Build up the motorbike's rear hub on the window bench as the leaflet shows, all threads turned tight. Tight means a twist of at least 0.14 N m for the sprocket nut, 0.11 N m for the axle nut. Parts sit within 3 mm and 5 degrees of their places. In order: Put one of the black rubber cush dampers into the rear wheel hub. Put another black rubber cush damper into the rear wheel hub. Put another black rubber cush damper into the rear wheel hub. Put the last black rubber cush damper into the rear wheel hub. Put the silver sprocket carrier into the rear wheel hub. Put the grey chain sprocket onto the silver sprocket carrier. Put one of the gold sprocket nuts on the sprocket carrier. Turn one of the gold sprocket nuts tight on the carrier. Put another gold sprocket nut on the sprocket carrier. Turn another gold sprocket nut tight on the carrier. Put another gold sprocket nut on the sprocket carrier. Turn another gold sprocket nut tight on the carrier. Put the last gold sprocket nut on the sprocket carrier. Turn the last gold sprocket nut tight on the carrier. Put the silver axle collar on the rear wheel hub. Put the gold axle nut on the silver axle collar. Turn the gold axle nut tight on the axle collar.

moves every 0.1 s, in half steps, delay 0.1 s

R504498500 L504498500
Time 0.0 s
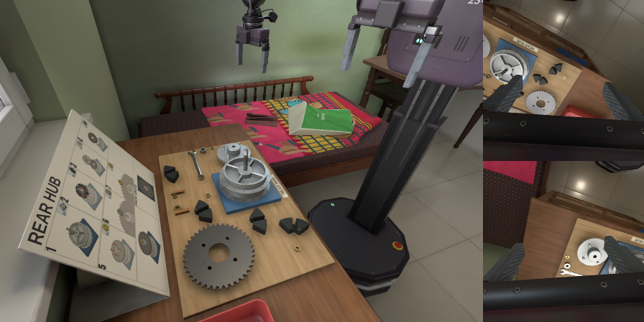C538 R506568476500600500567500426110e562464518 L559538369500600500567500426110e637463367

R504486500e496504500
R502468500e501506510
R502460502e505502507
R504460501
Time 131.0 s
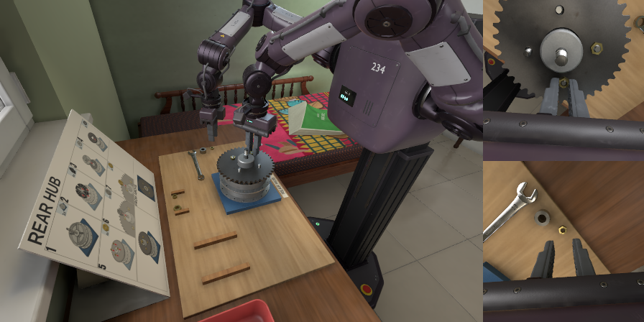C538 R472622444500600500524500597024e510524501 L507607401500600500431500572012e548501346

L505498495500610500506
L503498496500594500500
L504498500500516500500
L502498502500432502500e487518490
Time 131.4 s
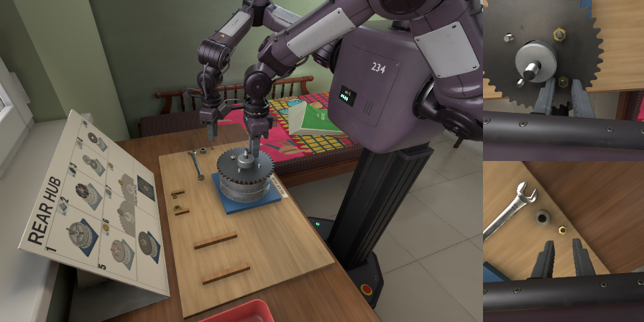C538 R473622444500600500524500597024e510524501 L507607401501600500477500597018e550497349

L498500500500396500500
L498500500500390500500
L498498502500392500500e480530486
L500498502500392500500
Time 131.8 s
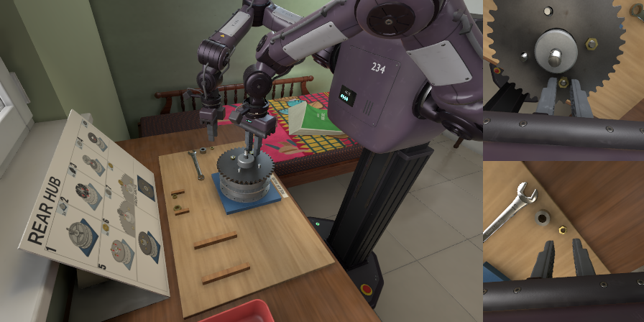C538 R472622444500600500524500597024e510524501 L506607401500600501414500550018e546503345

L500498500500392500500
L498500498500390498488e483532490
L496500499500390498500
L500500498498406500500
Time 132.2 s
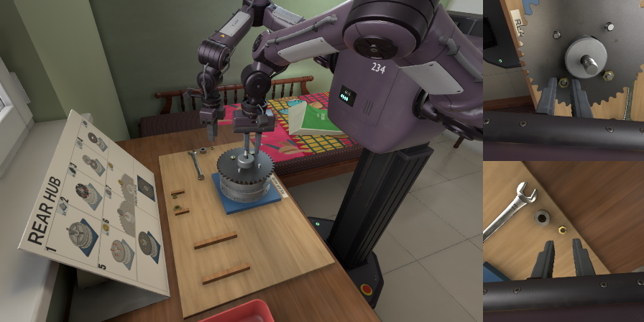C538 R472622444500600500524500597024e510524501 L505607401501600501405501469018e543510341

L504498498498484500500
L506498499500568500500e508480513
L508498501500604502500
L508498499500608502500
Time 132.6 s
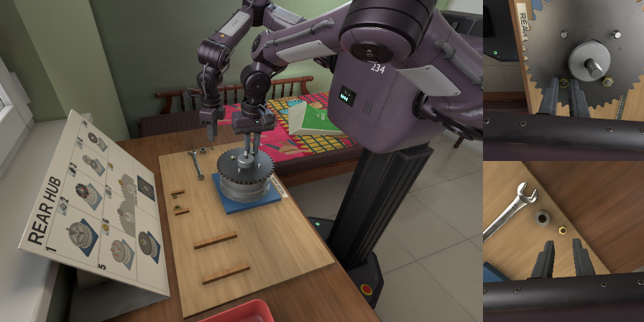C538 R472622444500600500524500597024e510524501 L506607401500600500400500497014e544508342

L508498497500610500500e517470520
L508498497500610500500e519468522
L506498497500608500500e517472520
L505498495500608500510
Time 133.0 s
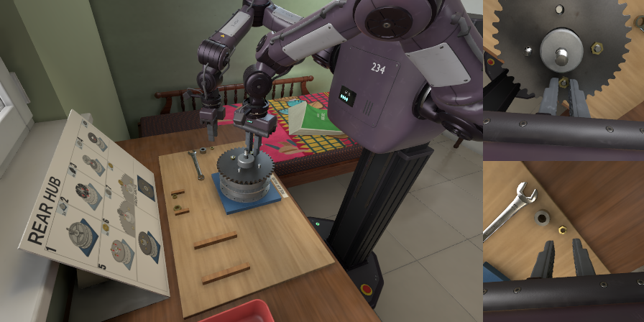C538 R472622444500600500524500597024e510524501 L507607401500600500431500572013e548501346

L503498496500608500505
L503498496500594502500e517476522
L502498500502516502500
L502498502500434500500
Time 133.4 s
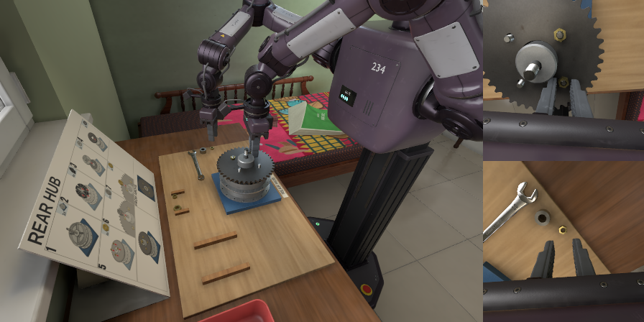C538 R473622444500600500524500597024e510524501 L507607401500600500477500597018e550497349

L500500500500396500500
L500500500500390500500e480528484
L498498502500390500500
L498498502500392500500
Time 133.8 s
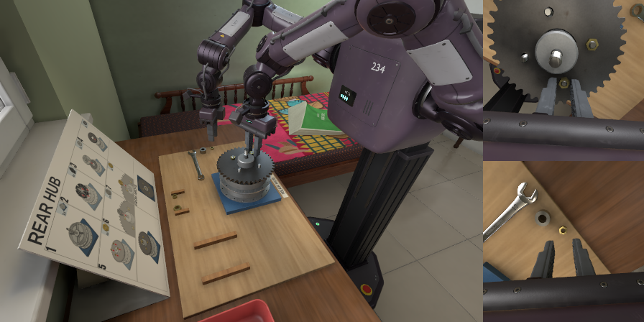C538 R472622444500600500524500597024e510524501 L506607401500600501413500550018e546503345

L498498500500392498500
L498498498500392498488e485530492
L500500498500392500500
L500500498498398500500
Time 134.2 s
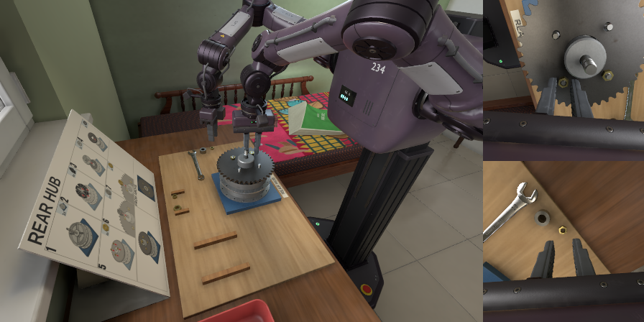C538 R472622444500600500524500597024e510524501 L505607401500600501405500470014e543510341

L500498498500438500500
L502498500500480500500
hold
hold
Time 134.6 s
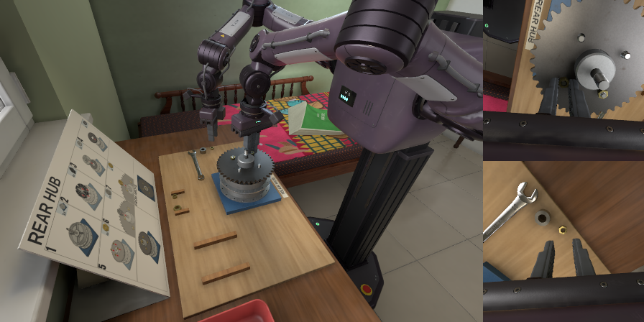C538 R472622444500600500524500597024e510524501 L505607401500600500417500444013e541513340

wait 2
L506498499500546500500e505484509
L508498501500592500500
L508500501500608502500e514470516
L508498499502608502500e516470516
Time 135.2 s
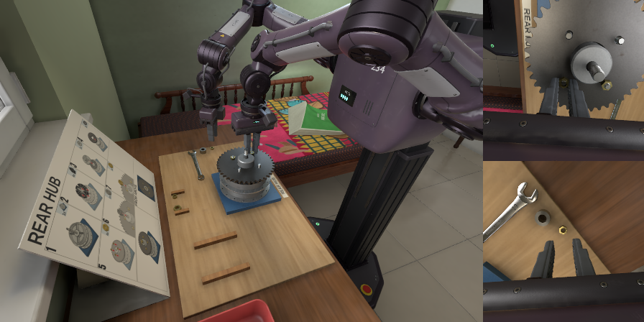C538 R472622444500600500524500597024e510524501 L505607401501600500401500486012e544508343

L508498499502608500500e514472516
L508498497500610500500e515474520
L508500497500610502500e517474520
L506500497500608502510e517474522
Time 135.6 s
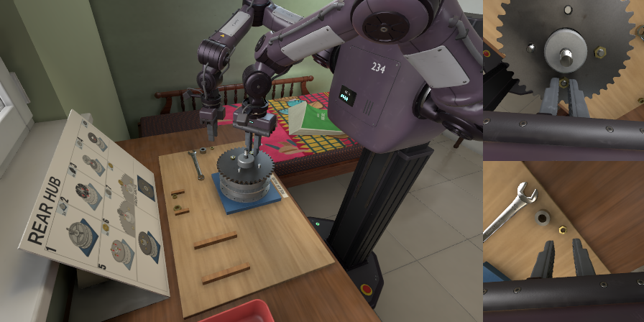C538 R472622444500600500524500597024e510524501 L506607401500600500424500565012e548501346

L505498495500608500506
L503498496500594500500
L504498500500516500500
L502498502500434500500e487518490
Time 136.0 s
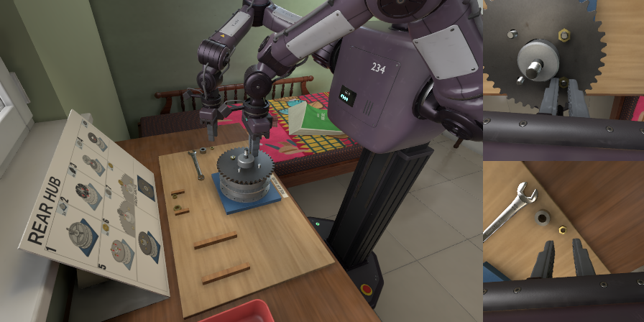C538 R472622444500600500524500597024e510524501 L507607400501600500483500598016e550498349

L498500502500398500500
L498500502500390500500
L498498500500390500500e480530484
L500498500500390500500
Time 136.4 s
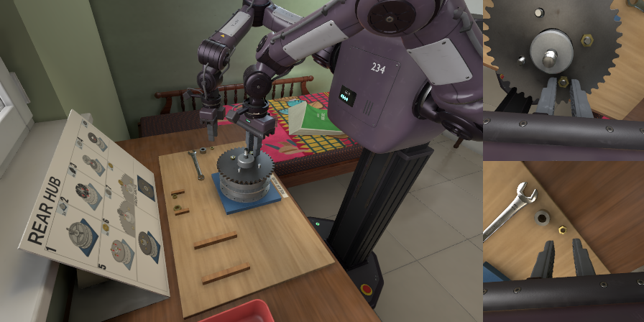C538 R472622444500600500524500597024e510524501 L506607401501600501419500559018e546504344

L500498500498392500500
L498500500498392500488e483530492
L498500498500390500500
L500498496500408500500
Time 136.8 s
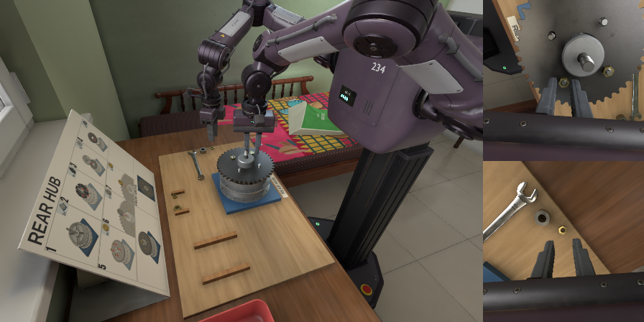C538 R472622444500600500524500597024e510524501 L505607401500600500402500480018e542511341

L502498498500484500500
L504500501500566500500e508480515
L508500501500604500500
L508500499500610500500
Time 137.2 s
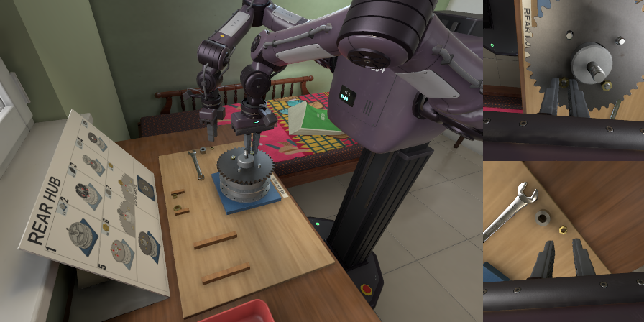C538 R472622444500600500524500597024e510524501 L505607401500600500401500486012e543508342

L508500499500608500500e516470518
L508500497502608502500e519468520
L508500497502610500500
L506500497500610500510
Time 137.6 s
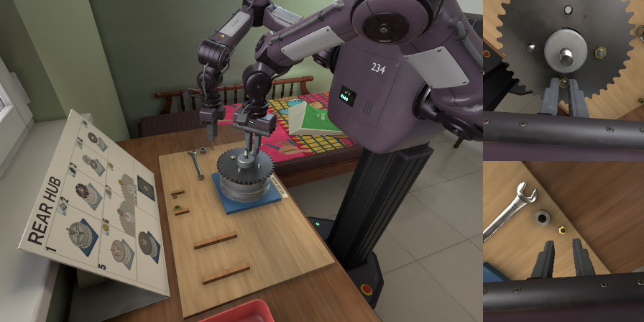C538 R472622444500600500524500597024e510524501 L506607401500600501424500565012e548501346

L505500495500608502506
L503500496500594502500
L504500500500516500500e501496508
L502498502500434500500
